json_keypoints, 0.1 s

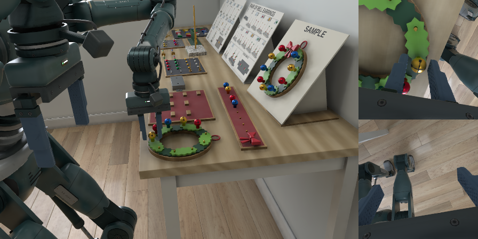R 281 -289 1044, 0 0 -100, 0 -100 0, 110. L 316 84 842, 0 0 -100, -97 -25 0, 31. Base. Camera 503 -670 1253, -13 89 -43, 99 11 -7
{"right": {"points": [281.0, -288.8, 1164.3, 281.0, -223.7, 1044.3, 281.0, -353.7, 1044.3]}, "left": {"points": [315.1, 84.5, 962.3, 291.2, 77.9, 842.2, 340.2, 90.7, 842.4]}, "base": [0.0, 0.0, 0.000]}

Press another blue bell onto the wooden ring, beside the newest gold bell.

{"right": {"points": [280.8, -288.7, 1164.1, 280.8, -223.6, 1044.2, 280.7, -353.6, 1044.1]}, "left": {"points": [315.8, 85.1, 980.7, 291.9, 78.5, 860.6, 340.9, 91.3, 860.8]}, "base": [-0.2, 0.0, 0.000]}
